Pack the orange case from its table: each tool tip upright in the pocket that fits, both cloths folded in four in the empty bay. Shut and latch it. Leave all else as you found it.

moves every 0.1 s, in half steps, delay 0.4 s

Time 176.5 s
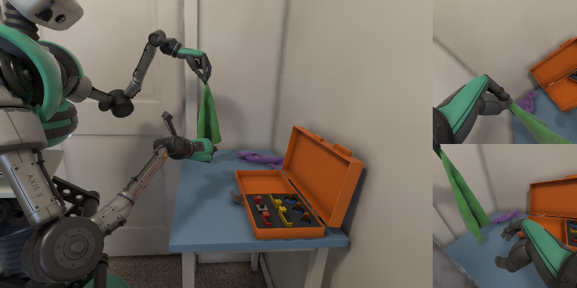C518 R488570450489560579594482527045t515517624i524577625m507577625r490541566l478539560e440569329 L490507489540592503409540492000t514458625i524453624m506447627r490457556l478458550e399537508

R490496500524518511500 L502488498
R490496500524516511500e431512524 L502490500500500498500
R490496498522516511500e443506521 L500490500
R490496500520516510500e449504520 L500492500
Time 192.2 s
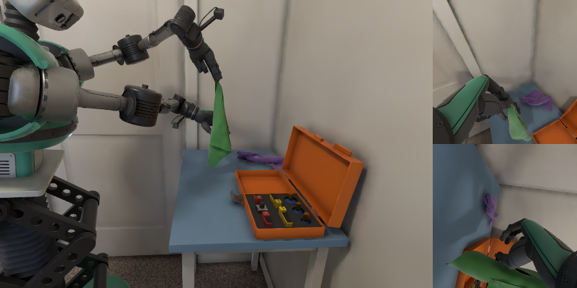C518 R509563479560557444568500573025t515527624i524566625m506567626r490540566l479539560e453522404 L503505467546588512502512401000t514457625i524453625m506448626r490457556l478458550e422483494

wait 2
R496498501
R493498503
hold
R498498500
hold
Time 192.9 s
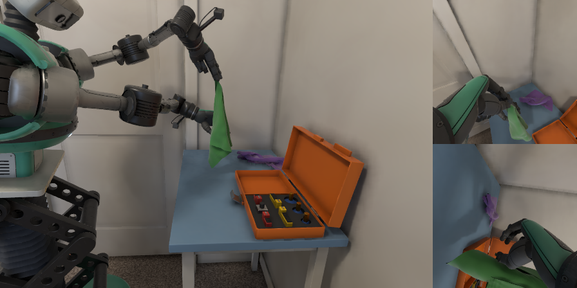C518 R509563479560557444568500573025t515527624i524566625m506567626r490540566l479539560e453522404 L503505467546588512502512401000t514457625i524453625m506448626r490457556l478458550e422483494

hold
hold
hold
hold
hold
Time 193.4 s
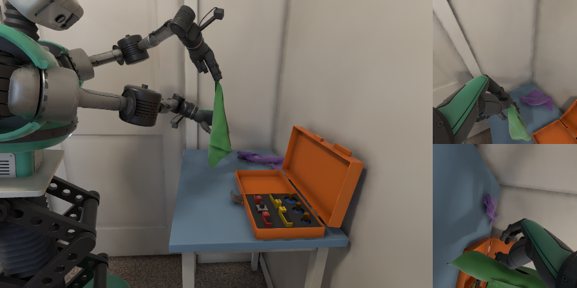C518 R508562479560557444568500573025t515527624i524566625m506567626r490540566l479539560e453521404 L503505467546588512502512401000t514457625i524453625m506448626r490457556l478458550e422483494

L500500498e499490496
L503500495e497484495
L504498491e502486490
L506498489e505486487
L509500486e505488487
L510498484e506484483
Re504494499 L507500485e506484483
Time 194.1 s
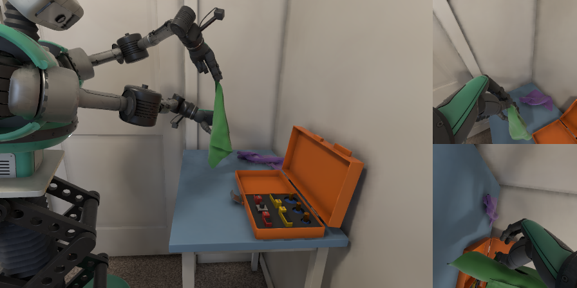C518 R508562479560557444568500573025t515527624i524566625m506567626r490540566l479539560e453522404 L503505467546588512502512401000t514457625i524453625m506448626r490457556l478458550e422482493

L507500485e505488485
L509498486e506486483
L509500486e503486484
L507498485e506486481
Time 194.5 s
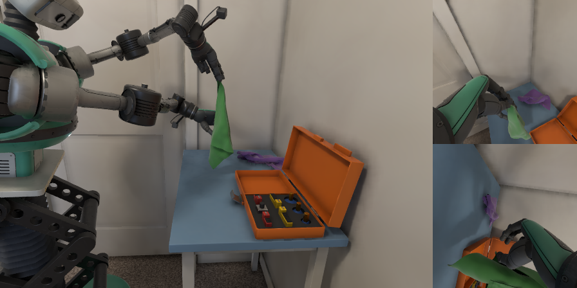C518 R508562479560557444568500573025t515527624i524566625m506567626r490540566l479539560e453521404 L505505464546588512502512401000t514457625i524453625m506448626r490457556l478458550e423479490

L507498485e506486481
L509500486e504486482
L509498488500500500500e506488481
L506498491e503488484
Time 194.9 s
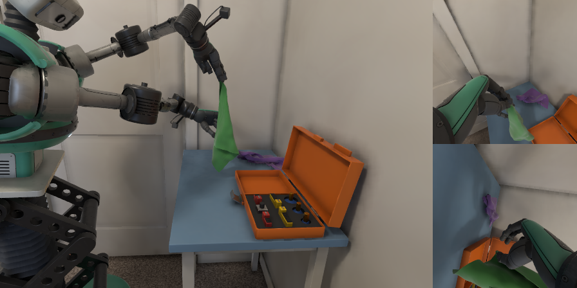C518 R508562479560557444568500573025t515527624i524566625m506567626r490540566l479539560e454521404 L507505461546588512502512401000t514457625i524453625m506448626r490457556l478458550e424476487

L504500493e500490490
Le499494496
hold
hold
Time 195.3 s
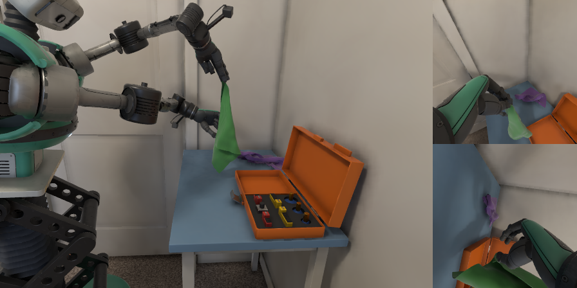C518 R508562479560557444568500573025t515527624i524566625m506567626r490540566l479539560e453520404 L509505458545588512503512401000t514457625i524453625m506448626r490457556l478458550e425473483

hold
hold
hold
hold
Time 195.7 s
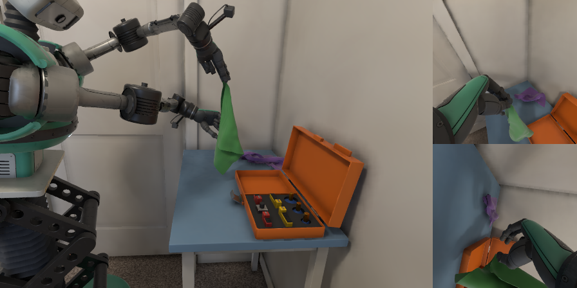C518 R508562479560557444568500573025t515527624i524566625m506567626r490540566l479539560e454521404 L509505457546588512503512401000t514457625i524453625m506448626r490457556l478458550e425472481

hold
hold
hold
hold
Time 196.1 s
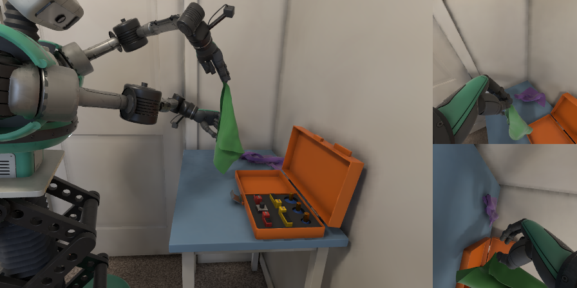C518 R508562479560557444568500573025t515527624i524566625m506567626r490540566l479539560e454520404 L509505457546588512502512401000t514457625i524453625m506448626r490457556l478458550e425472482

hold
hold
hold
hold
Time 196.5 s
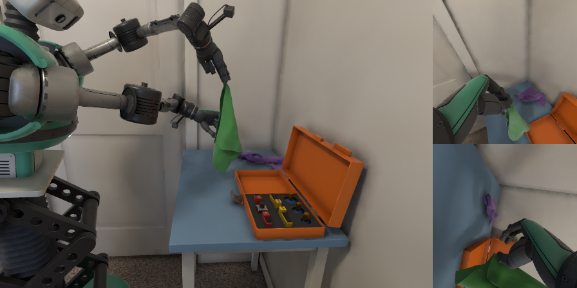C518 R508562479560557444568500573025t515527624i524566625m506567626r490540566l479539560e454521404 L509505457546588512502512401000t514457625i524453625m506448626r490457556l478458550e425472482

hold
hold
hold
hold
